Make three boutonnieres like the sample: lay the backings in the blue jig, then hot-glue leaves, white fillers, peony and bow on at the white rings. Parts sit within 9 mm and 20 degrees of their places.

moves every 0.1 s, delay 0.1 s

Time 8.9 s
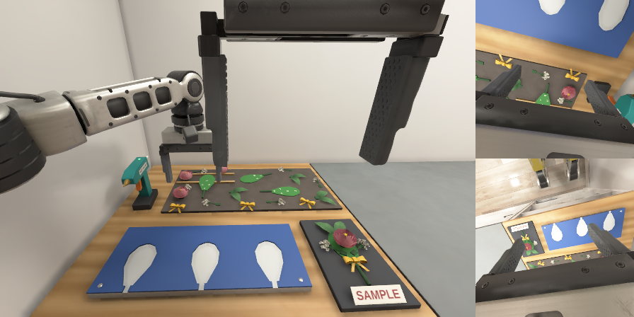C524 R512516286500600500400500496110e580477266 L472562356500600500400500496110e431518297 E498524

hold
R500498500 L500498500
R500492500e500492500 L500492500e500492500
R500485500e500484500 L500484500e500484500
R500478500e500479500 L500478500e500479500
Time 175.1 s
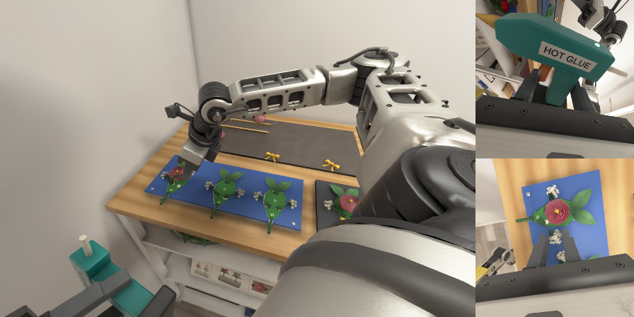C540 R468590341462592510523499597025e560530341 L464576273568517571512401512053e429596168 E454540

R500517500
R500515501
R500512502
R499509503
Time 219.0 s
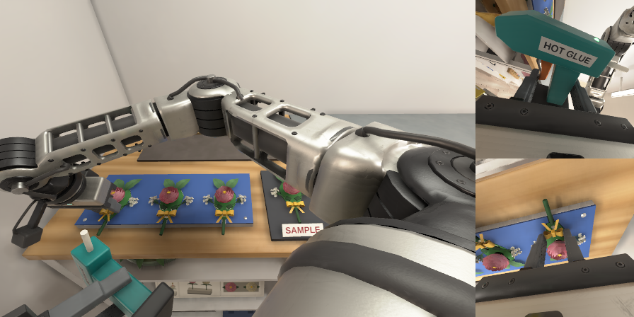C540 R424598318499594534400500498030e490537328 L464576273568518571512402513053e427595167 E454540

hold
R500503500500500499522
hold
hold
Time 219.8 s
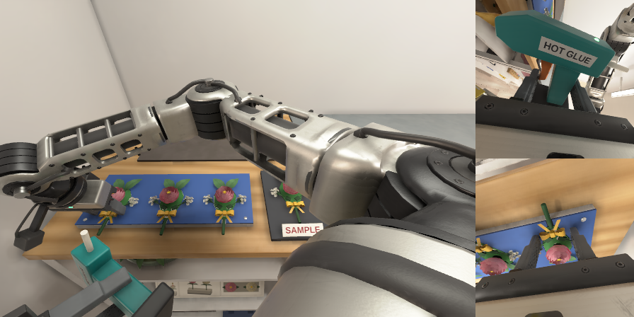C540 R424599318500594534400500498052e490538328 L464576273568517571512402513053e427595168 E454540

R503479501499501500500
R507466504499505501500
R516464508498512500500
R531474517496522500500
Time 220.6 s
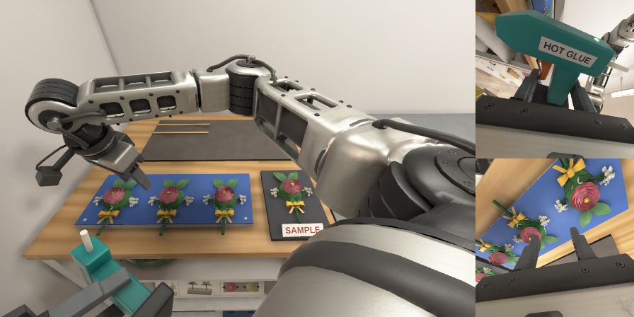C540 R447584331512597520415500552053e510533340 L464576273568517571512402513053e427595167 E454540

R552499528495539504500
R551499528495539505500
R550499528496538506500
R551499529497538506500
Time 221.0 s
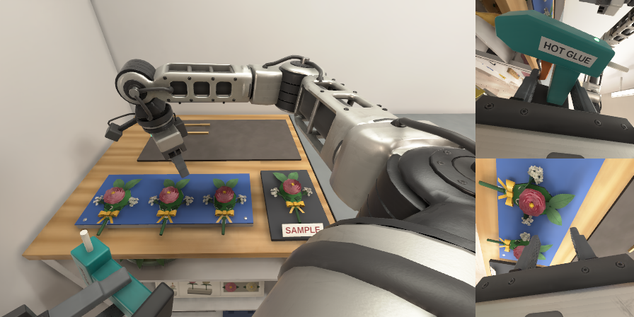C540 R466583342512599507450500587053e528534344 L464576273568517571512402513053e427595167 E454540

R550499529498538506500
R548498528499537506500
R544498526500534506500
R533499520500525505500
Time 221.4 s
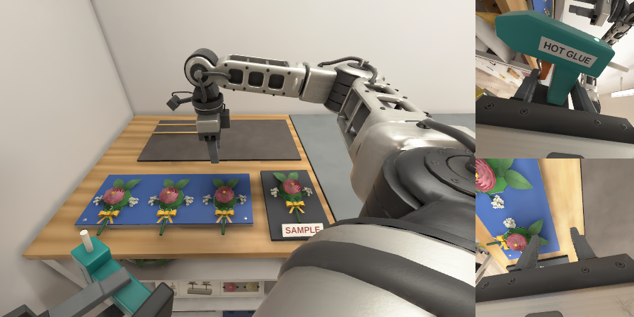C540 R487583354504600500504500600053e553535343 L464576273568518571512402513053e427595167 E454540

R521500513500516503500
R509500507500508501500
hold
R500500500
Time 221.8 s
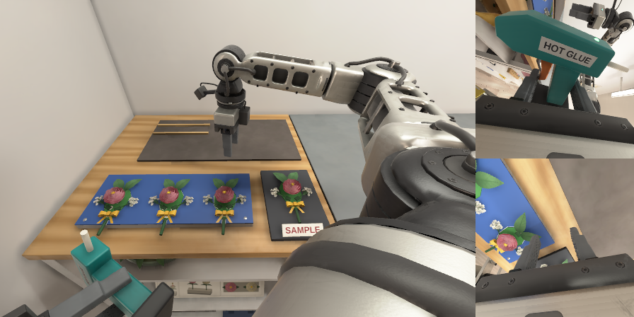C540 R495583359500600499525501597053e564534340 L464576273568518571512402513053e427595167 E454540

hold
R500499500e501496500 L500499500
R500495500e500491500 L500494500e501495500
R500486500e500485500 L501486500e501487500
R500479500e500480500 L501479500e500481501
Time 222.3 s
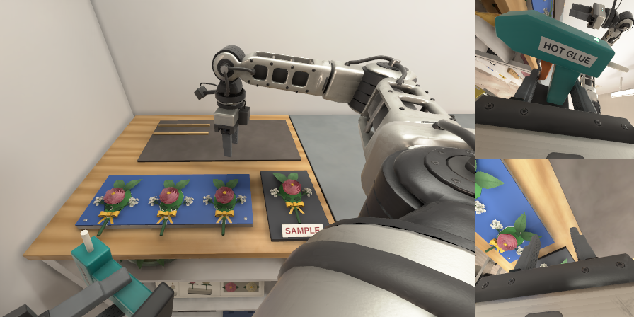C540 R495583359500600499524501597053e564534340 L464576273568517571512402513053e427595167 E454540

R500477500e500478500 L500477500e500478501
R500480500e500479500 L500479500e501479499
R500487500e500485500 L500486500e501484499
hold
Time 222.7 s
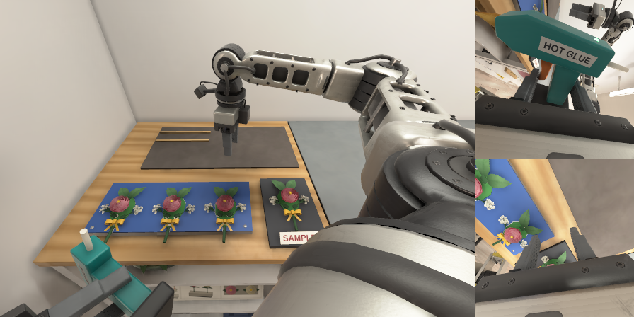C540 R495582359500600499524501597053e564534340 L464575273568517571512402512053e427595168 E454540

hold
hold
hold
hold
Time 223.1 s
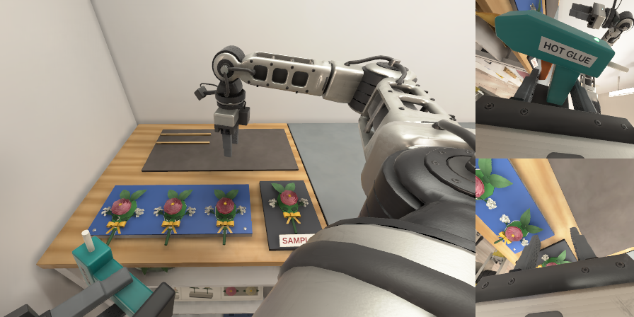C540 R495583359500600499524501597053e564534340 L465576273568518571512402513053e427595168 E454540

Le505502501
Le516509504
Le525514508
Le529516510
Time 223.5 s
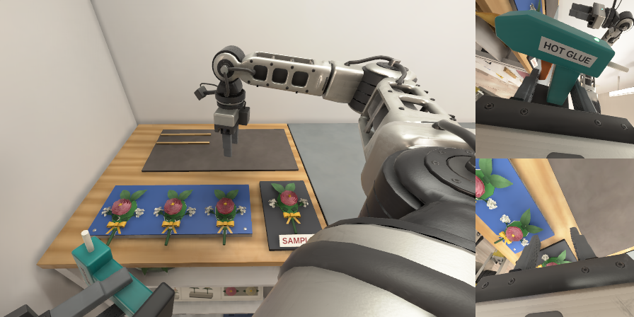C540 R495583359500600499524501597053e564534340 L464576273568518571512402512053e433598169 E454540

Le531514512
Le530512513
hold
hold
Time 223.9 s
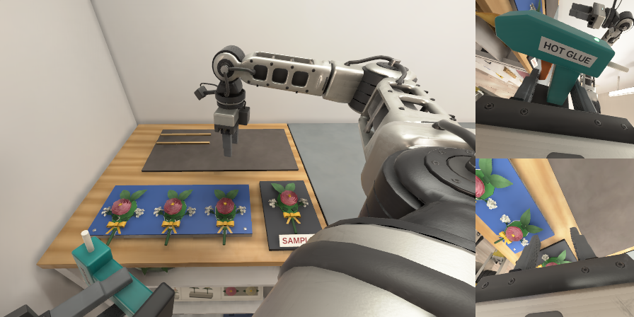C540 R495583359500600499524501597053e564534340 L464576273568517571512402512053e443602173 E454540

hold
hold
B500500496
B500500487
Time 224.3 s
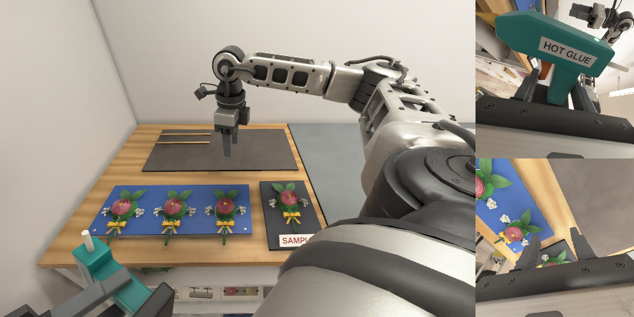C540 R495583359500600499524501597053e564534340 L464576273568518571512402513053e444603174 E454540

B500500476
R501500500 B500500466
B500500457
R501500500 B500500449
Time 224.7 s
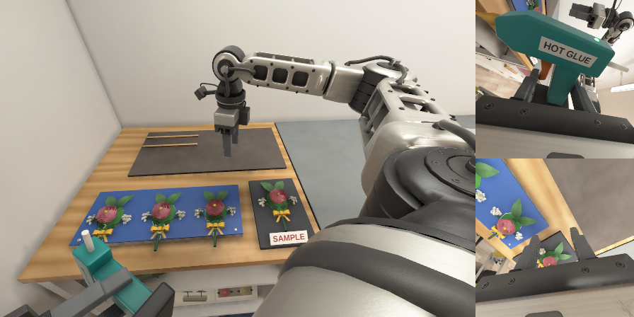C540 R495583359500600499524501597053e564534340 L464576273568518571512402513053e444603174 E454540

B500500441
R501500500 B500500434
B500500429
L501499500 B500500424
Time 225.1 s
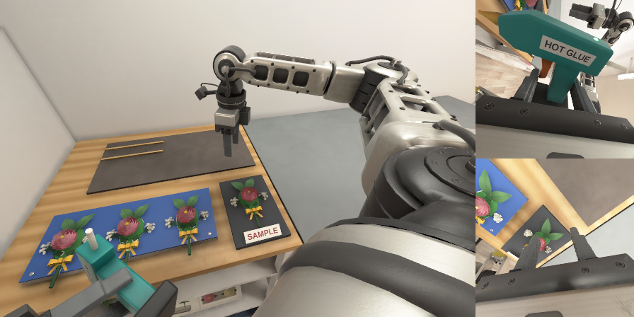C540 R495583359500600499524501597053e564534340 L464576273568518571512402513053e443603174 E454540

B500500421
R501499500 B500500419
B500500418
B500500418
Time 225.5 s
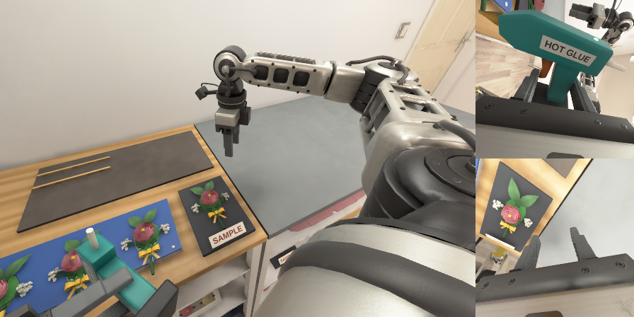C540 R495583359500600499524501597053e565534340 L465576273568518571512402513053e444603174 E454540

B500500421
B500500425
B500500429
B500500434
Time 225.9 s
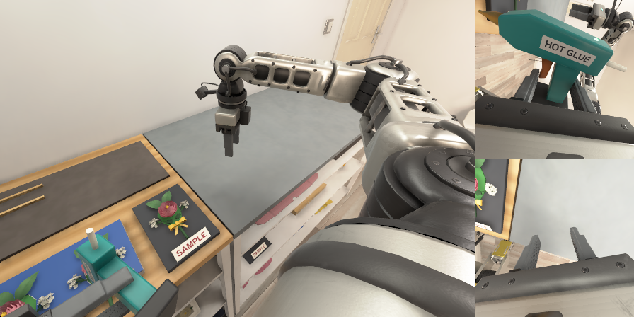C540 R495583359500600499524501597053e561534341 L465576273568518571512402513053e445603172 E454540

B500500441
R499500499 B500500449
B500500458
R499500500 B500500467
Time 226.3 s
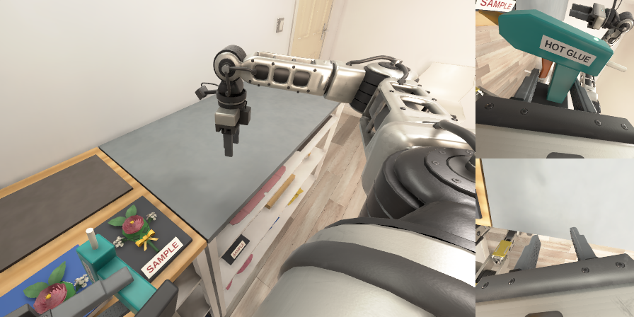C540 R495583359500600499524501597053e564534340 L465576273568518571512402513053e444603174 E454540

L499500499 B500500477
R499500500 B500500488
hold
hold
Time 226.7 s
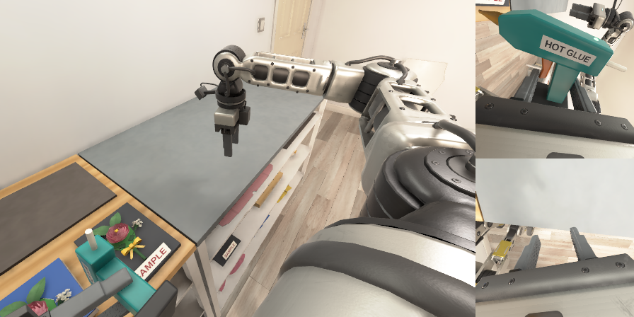C540 R495583359500600499524501597053e564534340 L464576273568518571512402513053e443603174 E454540

hold
R500500500 L500499500
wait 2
E506499
E524498
E553497
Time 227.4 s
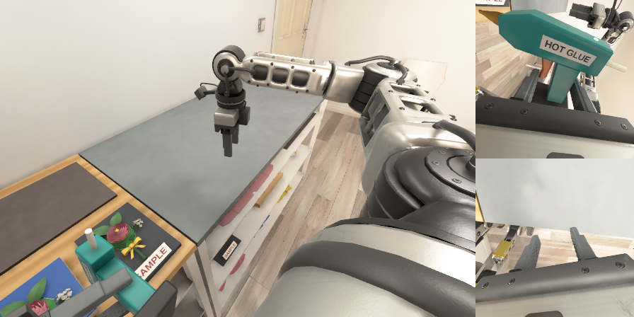C540 R495583359500600499525501597053e564534340 L465576273568518571512402513053e443603174 E455540

L500500500 E586496
E616494
E639493
E652492
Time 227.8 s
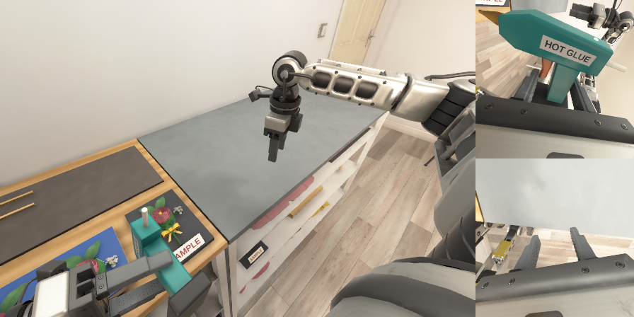C539 R534583354500600499552501585053e594534316 L479576281586518547516402508053e430603193 E472539

E655492
E647492
E629493
E601494
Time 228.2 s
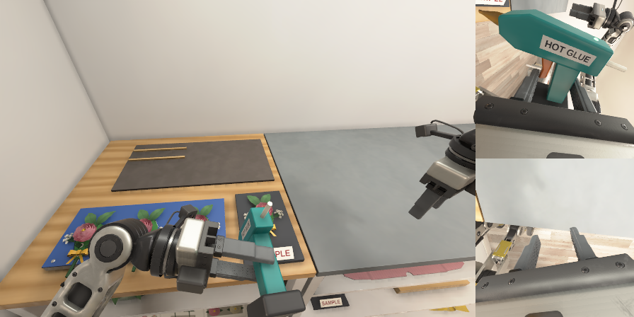C537 R609584300499600500596501530053e629535231 L520577282596518479517402496053e424604248 E513537

E566496
hold
hold
hold
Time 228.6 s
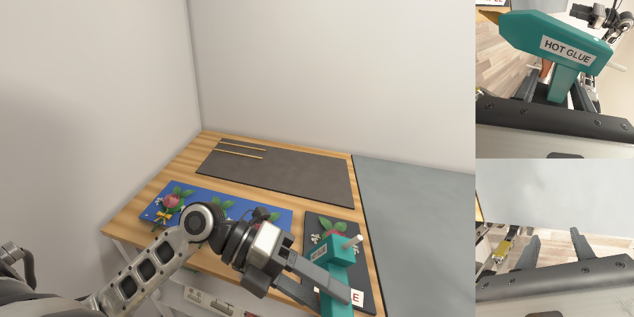C536 R625584266499600500600501501053e624535195 L534577274586518452515402491053e433604269 E530536

hold
hold
hold
L500499502501499500500
L503497510504496500500
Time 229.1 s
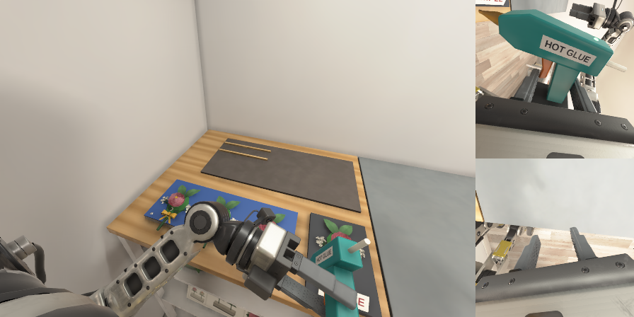C536 R625584265499600500600501500053e624535194 L534577274586518452515402491053e433604270 E530536

L508494523508491501500
L513491544514483502500
L514488563521476502500e516498523
L511485576524472502500e518497523
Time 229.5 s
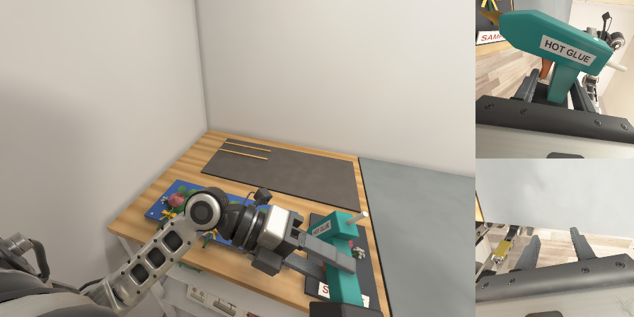C536 R625584265499600500600501500053e624535194 L539574291593528477522406475053e437604277 E530536

L506483581525471502500e518496522
L500483583526470502500e515496520
L493485584525470503500e514496516
L483491582520468507500e515496514
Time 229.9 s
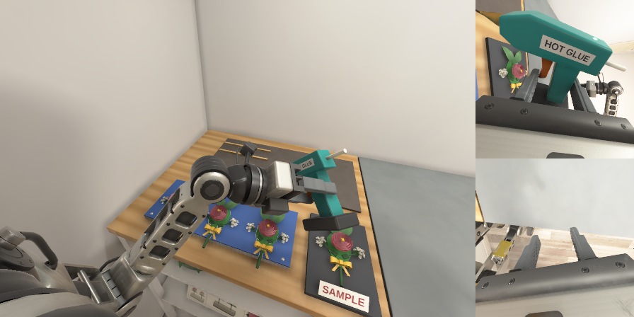C536 R625584265499600500600501500053e624535194 L540568321593531522538418457053e442602284 E530536

L474498580513466511500e517495514
L465505577506465514500e518495514
L458511575503464515500e517493514
L451515570501463515500e514493514
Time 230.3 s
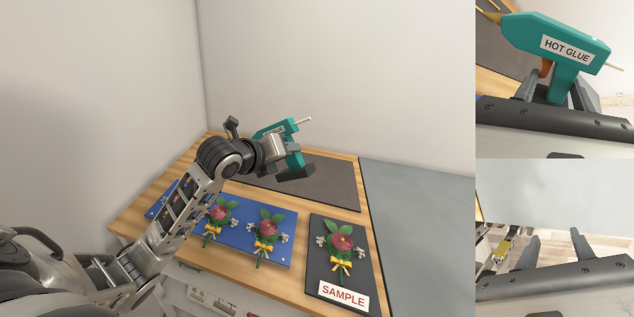C536 R625584265499600500600501500053e624535194 L525569358559539571572435476053e451599292 E530536

L446516564501463515500e511492514
L441517559501463516500e509492514
L437519554501463516500e507491514
L434520548501463516500e506490514
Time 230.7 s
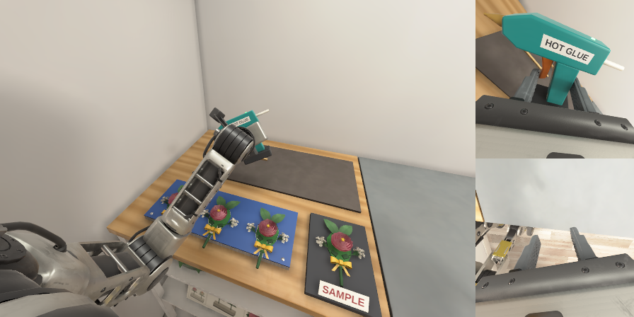C536 R625584265499600500600501500053e624535193 L501576384505545589586453519053e455596298 E530536

L433521542501463516500
L432522536501463516500
L434523531501464515500
L441522523501467514500
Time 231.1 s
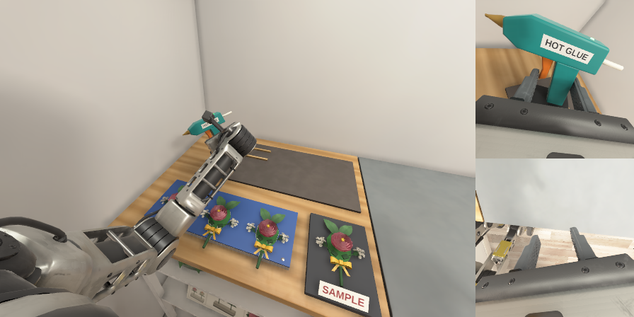C536 R625585265499600500600501500053e624535193 L473585400450540577573471562053e457590306 E530536

L449520518501470513500
L459517513501475511500
L470514508500482508500
L481509503500489505500
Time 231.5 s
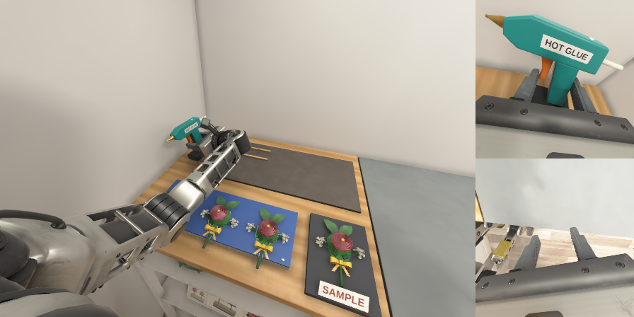C536 R625585265499600500600501500053e624535193 L455593406421529554550479584053e463581314 E530536

L492504501500495503500
L498501500
hold
hold
hold
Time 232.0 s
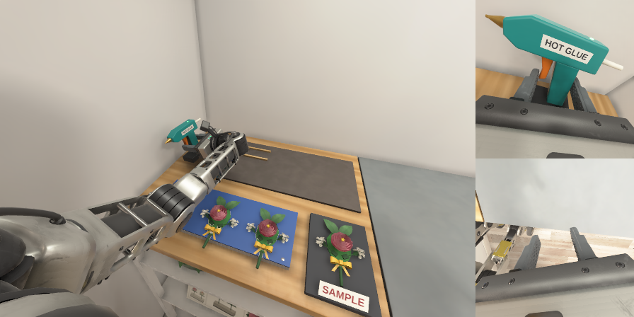C536 R625585265499600500600501500053e624535193 L453594406418527550546481586053e464579315 E530536

L500504499500499505500
L500509498500497510500
L501513498500497512500
L501512498501498510500
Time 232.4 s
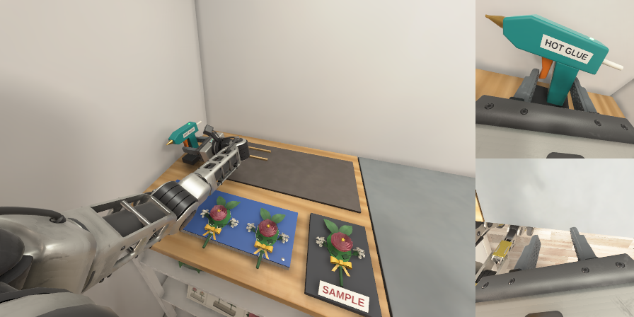C536 R625585265499600500600501500053e624535193 L453597406414519548546485588053e466578316 E530536

L501510498500499506500
L501508499
L501505499
L501504499500500500500
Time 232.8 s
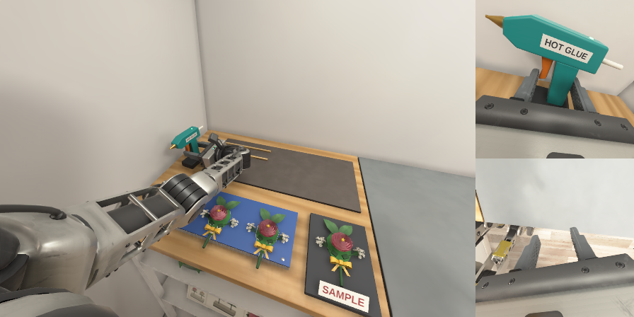C536 R625585265499600500600501500053e624535194 L454600406412512547545488588053e471574317 E530536

hold
L500504500499500500520
hold
hold
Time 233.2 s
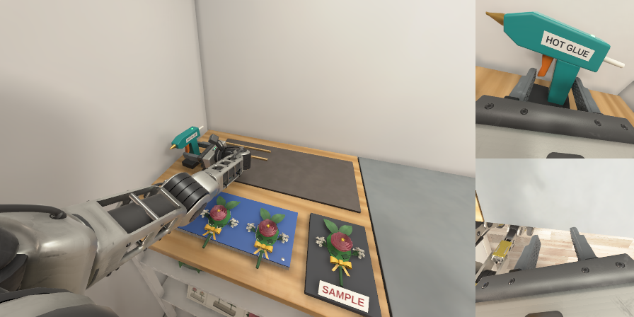C536 R625585265499600500600501500053e624535194 L454602405412512547545489588073e472574317 E530536

hold
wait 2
L502501499
L504502497
L510501495
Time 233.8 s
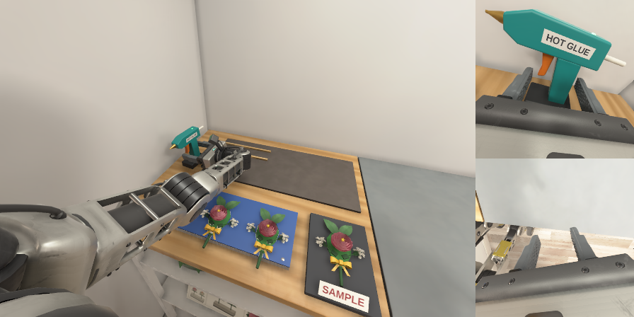C536 R625585265499600500600501500053e624535194 L454602405412512547545489588073e472573317 E530536

L515499492
L520497489
L522497487
L521497489
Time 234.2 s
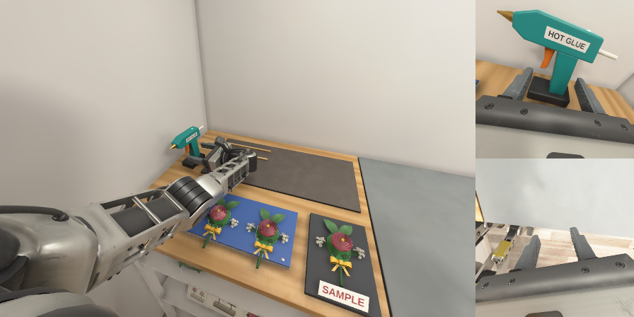C536 R625585265499600500600501500053e624535194 L460601402412512547545489588073e474575316 E530536

L518497490
L513498493
L508499495
L504499498
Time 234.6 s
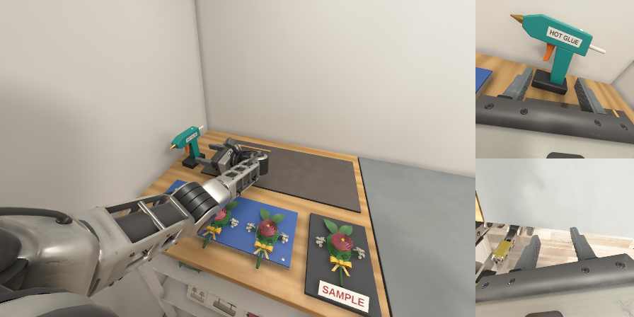C536 R625585265499600500600501500053e624535194 L468600398412513547546489588073e477576314 E530536

hold
hold
hold
hold
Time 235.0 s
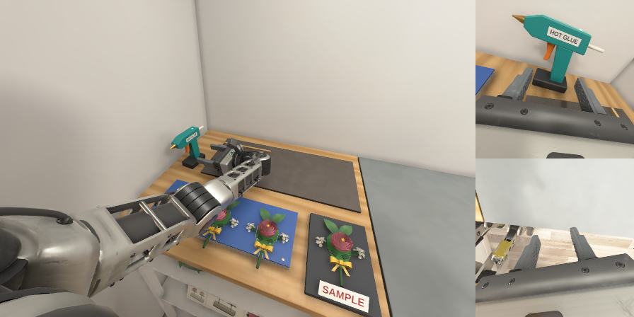C536 R625585265499600500600501500053e624535194 L469600397412512547545489588073e478576313 E530536

hold
hold
hold
hold
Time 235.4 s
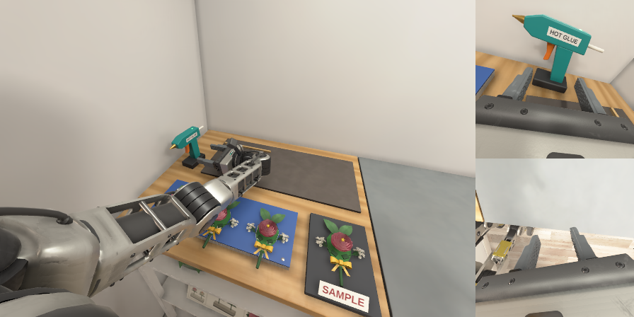C536 R625585265499600500600501500053e624535194 L469600397412512547545489588073e478576313 E530536

hold
hold
hold
hold
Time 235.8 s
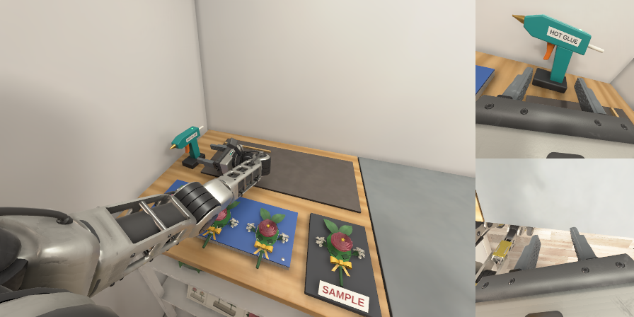C536 R625585265499600500600501500053e624535194 L469600397412512547545489588073e478576313 E530536

done
